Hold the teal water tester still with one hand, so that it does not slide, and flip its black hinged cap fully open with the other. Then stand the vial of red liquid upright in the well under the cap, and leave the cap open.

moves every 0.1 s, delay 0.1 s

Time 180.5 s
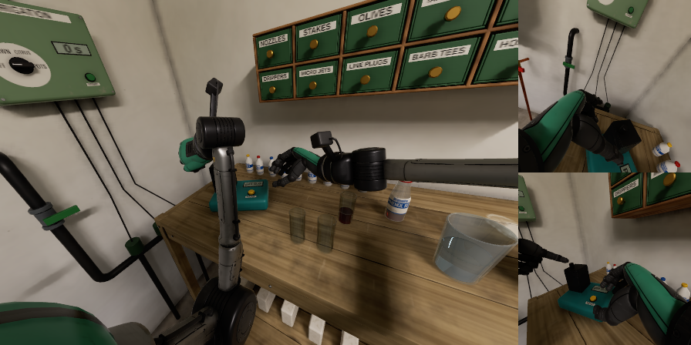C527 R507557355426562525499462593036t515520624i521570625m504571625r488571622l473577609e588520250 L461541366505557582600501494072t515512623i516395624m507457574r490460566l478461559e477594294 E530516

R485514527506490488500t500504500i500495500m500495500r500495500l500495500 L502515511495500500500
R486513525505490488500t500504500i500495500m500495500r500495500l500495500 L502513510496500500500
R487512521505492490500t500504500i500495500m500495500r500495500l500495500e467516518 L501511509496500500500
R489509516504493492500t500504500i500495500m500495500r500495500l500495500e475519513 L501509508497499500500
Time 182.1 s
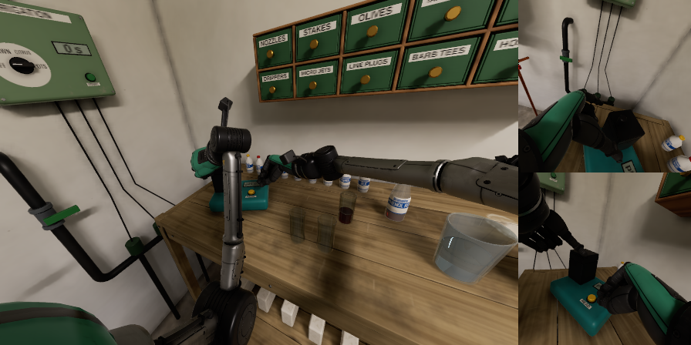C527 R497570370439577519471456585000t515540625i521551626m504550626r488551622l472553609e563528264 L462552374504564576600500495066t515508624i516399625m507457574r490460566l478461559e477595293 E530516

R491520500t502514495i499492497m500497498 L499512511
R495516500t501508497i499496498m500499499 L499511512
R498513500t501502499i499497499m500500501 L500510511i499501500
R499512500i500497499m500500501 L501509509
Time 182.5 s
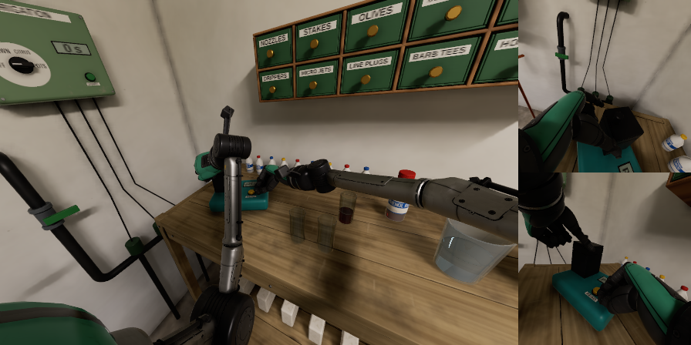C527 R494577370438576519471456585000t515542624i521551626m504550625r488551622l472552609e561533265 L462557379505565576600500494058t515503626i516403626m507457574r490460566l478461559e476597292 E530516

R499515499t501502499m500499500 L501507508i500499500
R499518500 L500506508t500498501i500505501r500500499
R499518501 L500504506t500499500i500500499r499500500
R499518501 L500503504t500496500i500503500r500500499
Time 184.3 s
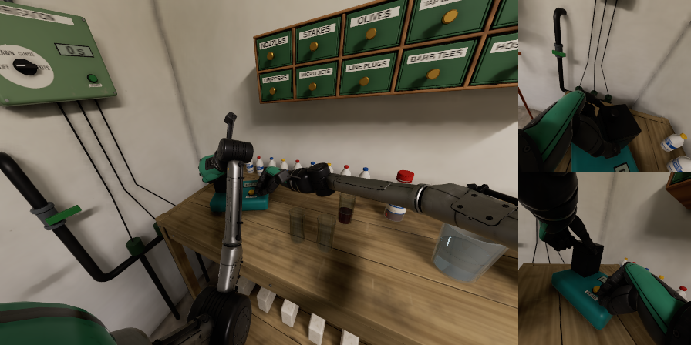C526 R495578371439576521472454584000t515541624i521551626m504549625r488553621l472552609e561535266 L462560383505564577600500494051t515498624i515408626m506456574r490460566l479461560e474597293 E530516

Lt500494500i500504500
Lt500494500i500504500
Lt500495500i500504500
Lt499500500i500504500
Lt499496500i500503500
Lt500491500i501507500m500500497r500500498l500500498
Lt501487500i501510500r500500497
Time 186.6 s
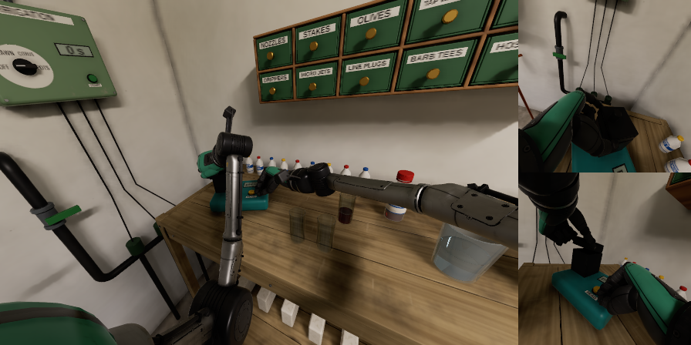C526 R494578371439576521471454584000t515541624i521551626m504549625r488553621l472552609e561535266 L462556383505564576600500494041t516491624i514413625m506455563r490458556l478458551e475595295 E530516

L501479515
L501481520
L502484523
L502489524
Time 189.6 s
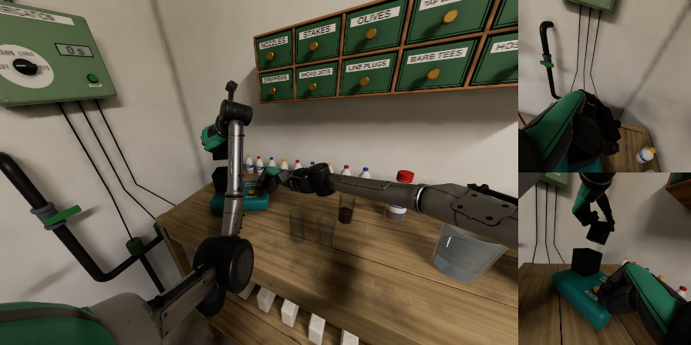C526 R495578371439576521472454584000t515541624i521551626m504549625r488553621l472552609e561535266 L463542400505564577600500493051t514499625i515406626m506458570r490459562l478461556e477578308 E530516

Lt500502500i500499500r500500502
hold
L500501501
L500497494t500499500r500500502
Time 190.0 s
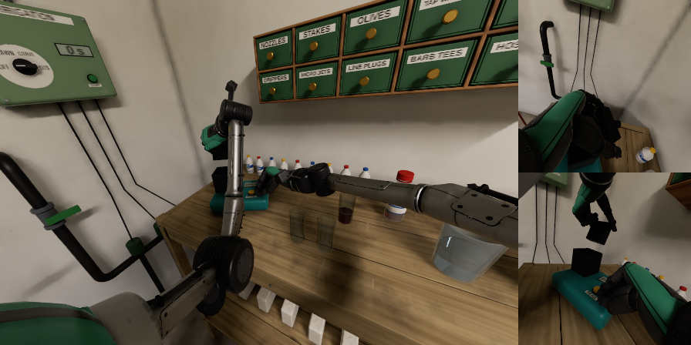C526 R494578371439576521472454584000t515541624i521551626m504549625r488553621l472552609e561535266 L463542400505564576600500493058t515503625i515403626m506456575r490459564l478461559e477578308 E530516

R501513500 L502492486500501500500
R505503499 L505488477500503500500
R511491498497500501500 L511488470499506500500
R519475495498501501500 L522492466499511501500
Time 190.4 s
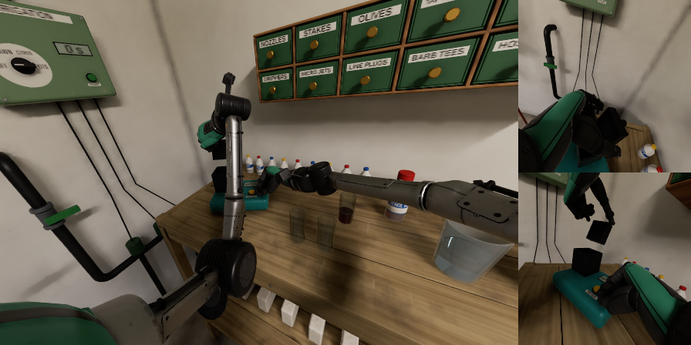C526 R496577369439577520471455585000t515541624i521551626m504549625r488554622l472552609e562534265 L465537391507564576600500491057t515502625i515403626m506456575r490459566l479461559e479579306 E530516

R524463489499503501500t501503499 L531498465499515501500
R531462482500505501500 L536505469499518501500e505515485
R536468478501508502500e537465474 L538511476498519500500e496516489
R540476475501510502500e541470469 L539514481498520500500e496516489
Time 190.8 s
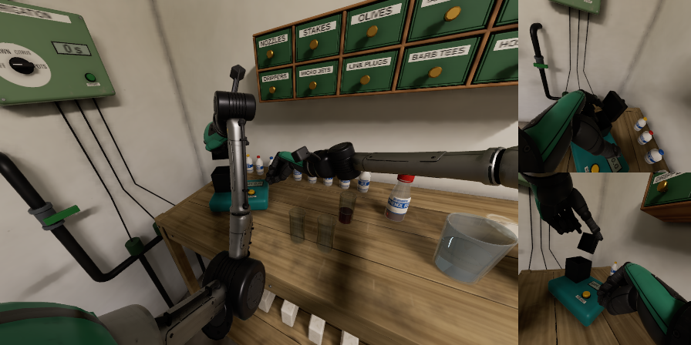C526 R506563364439576523477455586000t515541624i521551626m504549625r488551622l472552609e572522260 L478537378523565572595501469058t515502625i515403626m506456575r490459566l479461559e482584301 E530516

R542485472501512502500e544480465 L539514482498520500500e493515491
R544489469502514502500 L539514482499520501500e494514491
R544492468502514502500 L537513482499520501500e499513488
R543494468501514502500e547516460 L538513482498520500500e496511491
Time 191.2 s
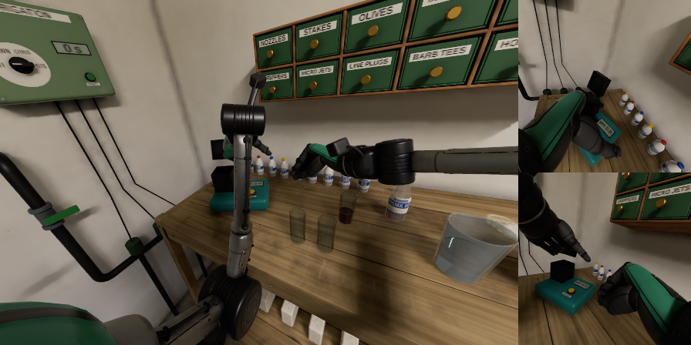C527 R524556353443573537495452587000t515541624i521551626m504549625r488551622l472552609e591514245 L495543370541567562583501444058t515502625i515403626m506456575r490459566l479461559e480590297 E530516

R543494468501515502500e541520459 L538512482498520500500e494510493
R543494468502515502500e535518458 L537514482499520500500e497510491
R543493469502515502500e529515457 L537513482499520500500e494509494
R543494469502515502500e523513457 L538512482499520500500e483506502
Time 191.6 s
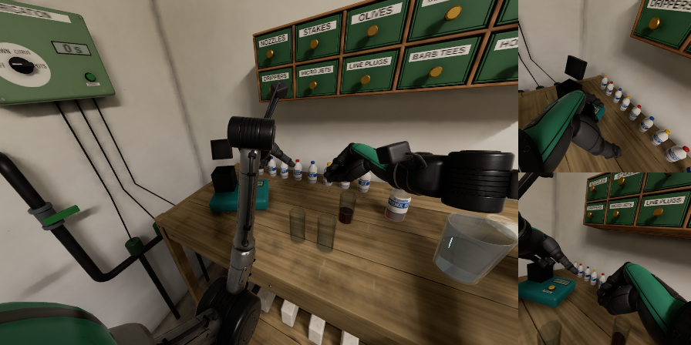C527 R542553340450570551515449585000t515541624i521551626m504549625r488551622l472552609e609521228 L512549362557568547563500423058t515502625i515403626m506456575r490459566l479461559e479594293 E530516

R543494469502515502500 L538512482499519500500e476503508
R543493469502515501500 L539514482499519500500e475501511
R543493470502515501500 L538513483498519500500e476498512
R544493470502515502500 L537512484498519500500e480495511
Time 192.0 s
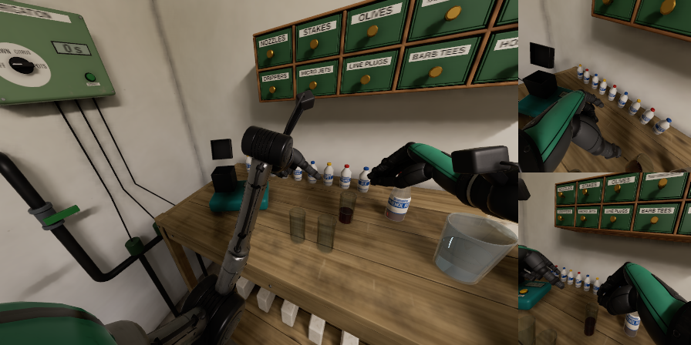C527 R561550328461567563534447578000t515541624i521551626m504549625r488551622l472552609e617526210 L528554354566569529540500408058t515502625i515403626m506456575r490459566l479461559e471596295 E530516

R544493470502515502500 L533510485499517500500e486495508
R543493469501515502500 L528510487499514500500e494499503
R542493470501514502500 L520507491499510500500
R540494473502513502500 L510503496
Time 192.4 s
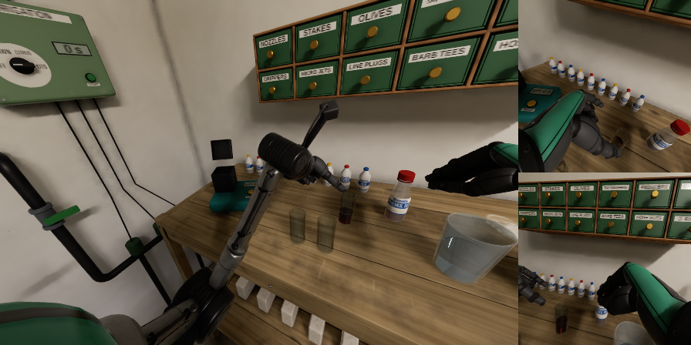C526 R579547315473564572552447567000t515541624i521551626m504549625r488551622l472552609e620530192 L542559348570570512519498402058t515502625i515403626m506456575r490459566l479461559e465595298 E530516

R535495476502512501500
R528495480501510501500
R520496486500507501500
R511498493500504500500
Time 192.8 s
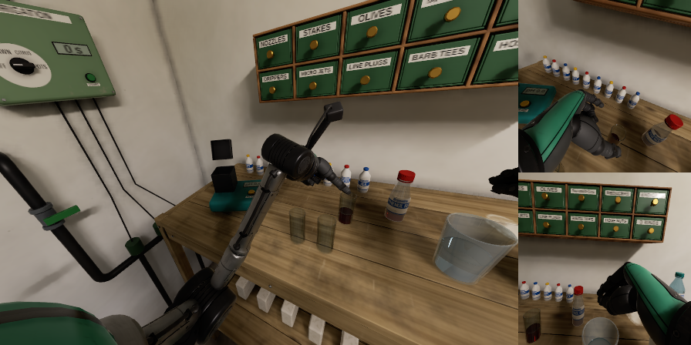C526 R593544306484562577563446556000t515541624i521551626m504549625r488551622l472552609e619535178 L543559347571570511516498401058t515502625i515403626m506456575r490459566l479461559e466595298 E530516

hold
hold
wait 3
L500499498
L500498497
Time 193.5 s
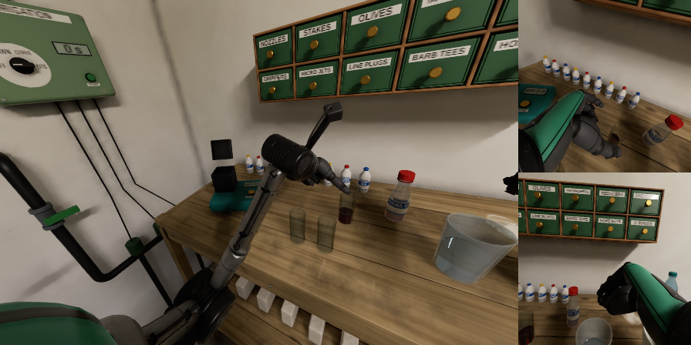C526 R595544305485562577564446555000t515541624i521551626m504549625r488551622l472552609e619536176 L543559347571570511517498401058t515502625i515403626m506456575r490459566l479461559e466595298 E530516

hold
L500499499
hold
hold
Rt501502500i500499500m500502501r500502500l500502500 L505506500t500498500i500502500e493500502
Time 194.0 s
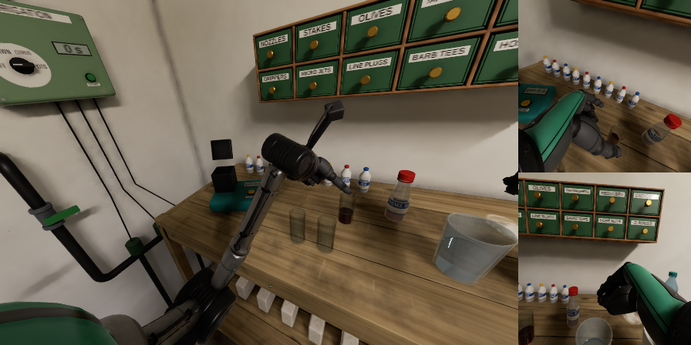C526 R595544305485562577564446555000t515541624i521551626m504549625r488551622l472552609e619536176 L543559346571570511517498401058t515502625i515403626m506456575r490459566l479461559e466595298 E530516

Rt500486503i501516503m500512503r498517504l497516502 L510514500t500492500i500508500e488500503
Rt500461503i501538503m499541504r499540504l497538499 L514520500t500490500i500510500e491503500
Rt500451499i499547499m500549500r500549499l499541496 L515522500t500490500i500510500
Rt500461496m500538498r501538496l502530493 L514520500t500499500i500501500
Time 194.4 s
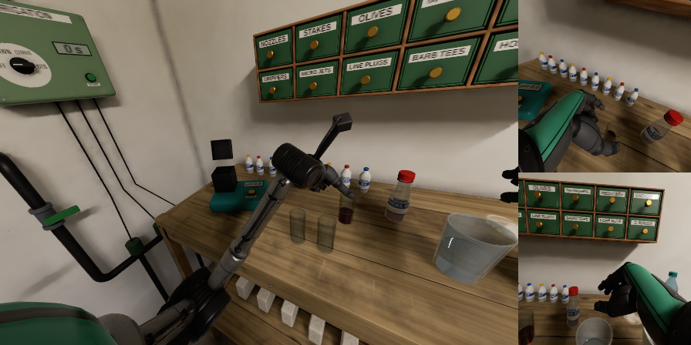C527 R595544305485562577564446555042t515517628i522574630m503574630r486578627l468578611e619536176 L548565346571570511517498401045t515494625i515412626m506456575r490459566l479461559e463595299 E530516

Ri499522495 L513517500t501488499i501511499m500500498r500500498l500500499
Rm500510498l502509495 L510513501t500499500i500502500m500501500r500501500l501500500
Rl501507497 L508510501t500498500i500502500
L504505500m500500501r500500501l500500501
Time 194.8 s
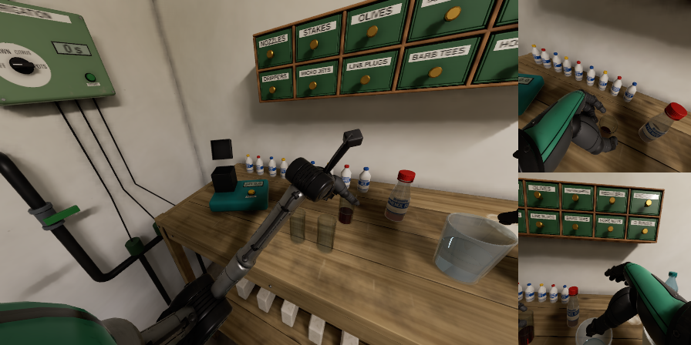C527 R595544305485562577564446555096t515489623i521605624m504604626r487606622l471601604e619536176 L553572347571570511517498401034t515487625i515419626m506457574r490460565l479461559e464597296 E530516

hold
hold
L500499500
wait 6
L500500500
hold
hold
hold
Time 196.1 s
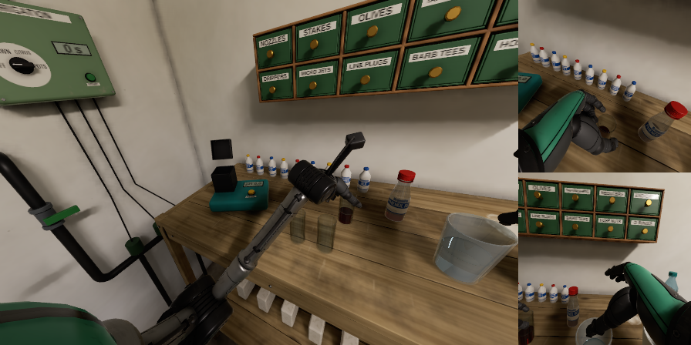C527 R595544305485562577564446555096t515488623i521606624m504607626r487606622l471605602e619536176 L554572347571570511517498401037t515489625i515418626m506456575r490460566l478461560e464597296 E530516

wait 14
Lt500496500i500504500
hold
Lt500496500i500504500
Lt500496500i500505500
Li500506500
Lt500496500i500506500
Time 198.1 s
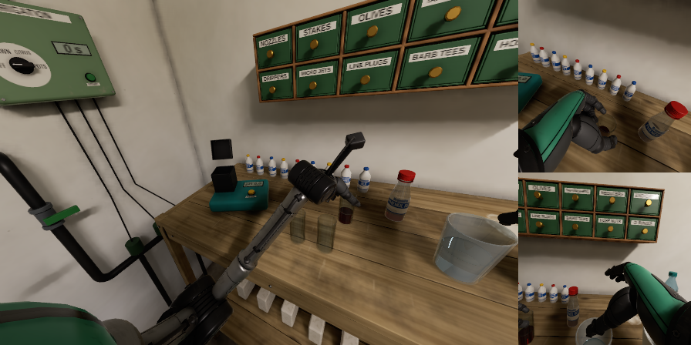C527 R595544305485562577564446555096t515488623i521606624m504607626r487606622l471605602e619536176 L554572347571570511517498401029t515484625i515424626m506456575r490460566l478461560e464597296 E530516

Lt500495500i500507500
Lt500495500i500507500
Lt500495499i500507499
Li500505499
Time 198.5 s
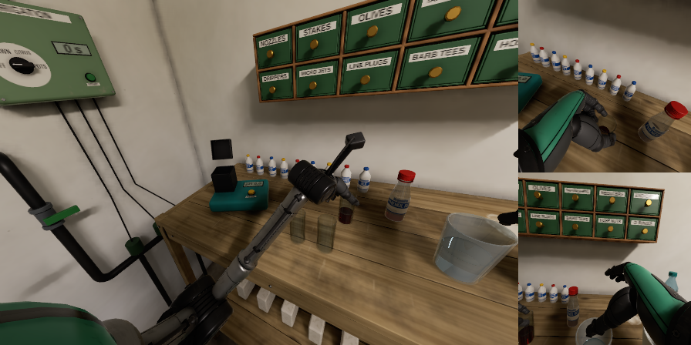C527 R595544305485562577564446555096t515488623i521606624m504607626r487606622l471605602e619536176 L554572347571570511517498401022t515480625i515430626m506456575r490460566l478461560e464597296 E530516

Lt500491498i501509498m500500498r500500498l501500498
Lt501485497i502514496m500500497r500500497
Lt501484497i502515496m500500497l501499497
Lt501484497i502516496m500500497r500500497
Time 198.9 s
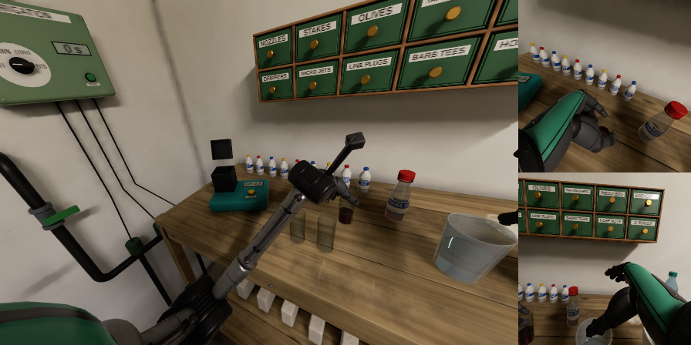C527 R595544305485562577564446555096t515488623i521606624m504607626r487606622l471605602e619536176 L554572347571570511517498401020t515479624i515432625m507456572r490460564l479461558e464597296 E530516

Li502515496m500500497r500500497l501500498
Lm500500497l500500498
Lm500500497r500500497l500500498
hold
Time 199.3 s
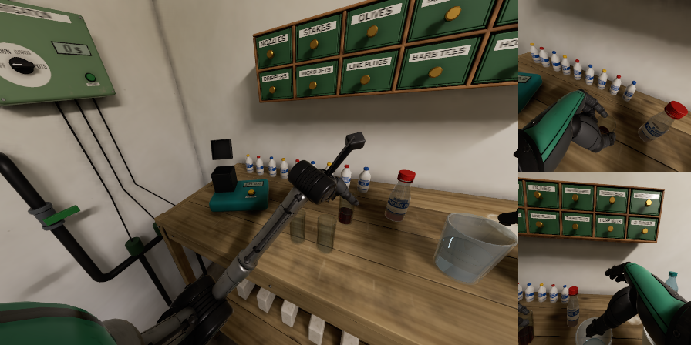C527 R595544305485562577564446555096t515488623i521606624m504607626r487606622l471605602e619536176 L554572347571570511517498401020t515479624i515432625m507456569r490460561l479460555e464597296 E530516

Lm500500497r500499497l500499498
hold
Lm500500497r500499498l500499498
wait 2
Lm500499498r500499499l500499499
hold
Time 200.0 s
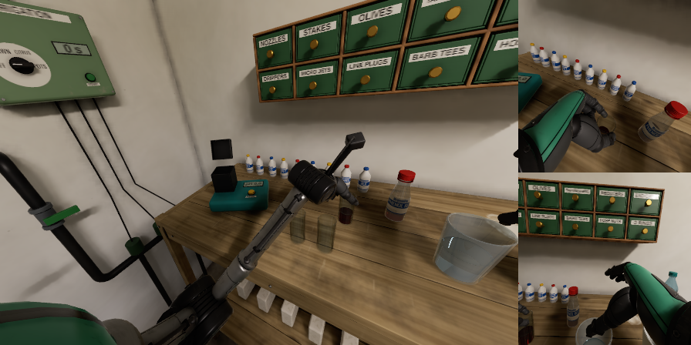C527 R595544305485562577564446555096t515488623i521606624m504607626r487606622l471605602e619536176 L554572347571570511517498401020t515479624i515432625m507456564r490459557l478459552e464597296 E530516

hold
Lt502484497r499499499
hold
hold
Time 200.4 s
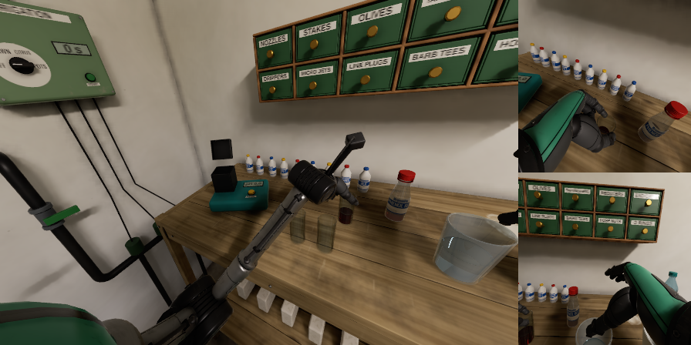C527 R595544305485562577564446555096t515488623i521606624m504607626r487606622l471605602e619536176 L554572347571570511517498401020t515479624i515432625m507455562r490458556l478458551e464597296 E530516

hold
hold
hold
hold
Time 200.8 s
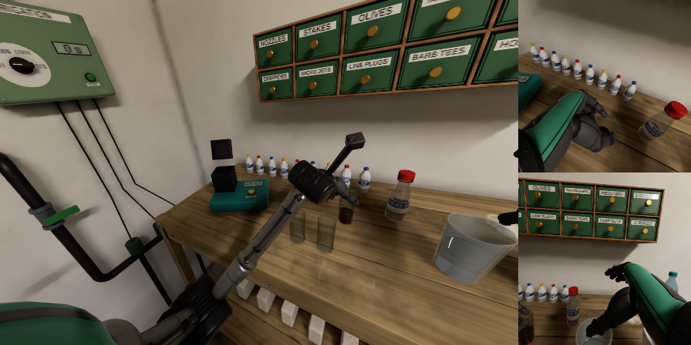C527 R595544305485562577564446555096t515488623i521606624m504607626r487606622l471605602e619536176 L554572347571570511517498401020t515479625i515432625m507455562r489457556l478458551e464597296 E530516

hold
hold
hold
hold
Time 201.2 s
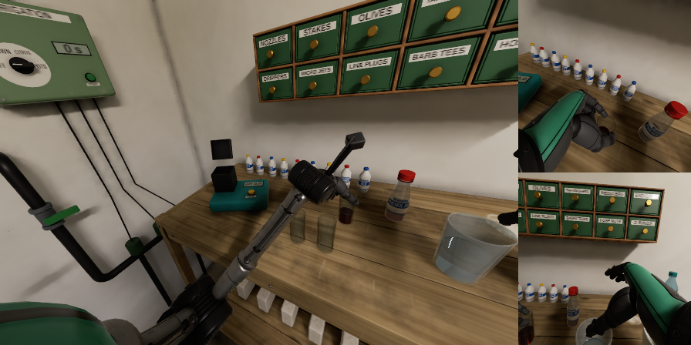C527 R595544305485562577564446555096t515488623i521606624m504607626r487606622l471605602e619536176 L554572347571570511517498401020t515479625i515432625m507455562r489457556l478458551e464597295 E530516

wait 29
L500491500
L500481500
L500472500e507485514
L499468500e503478521
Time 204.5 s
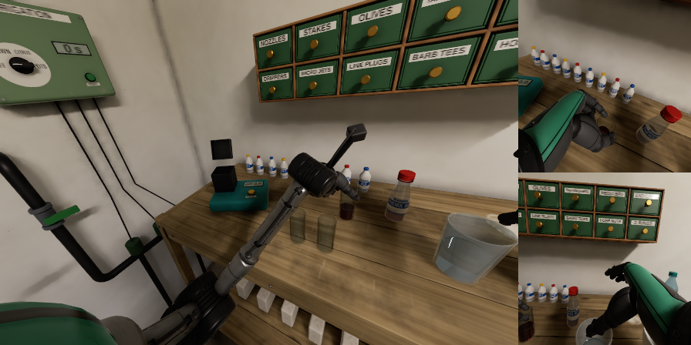C527 R595544305485562577564446555096t515488623i521606624m504607626r487606622l471605602e619536176 L554568347571570511517498401020t515479625i515432625m507455562r489457556l478458551e466596297 E530516

L494462500500498500500e504475521
L489458501500496500500e508476517
L480460502501492499500
L470466503502489499500
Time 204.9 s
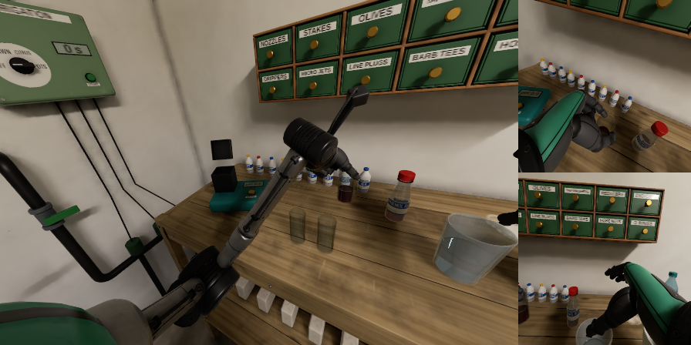C526 R595544305485562577564446555096t515488623i521606624m504607626r487606622l471605602e619536176 L550552347571569514521498402020t516479625i515432625m507455562r489457556l478458551e468586305 E530516

L462477504502486499500
L459486505501483499500
L459493505501482499500
L462495504502483499500e470490512
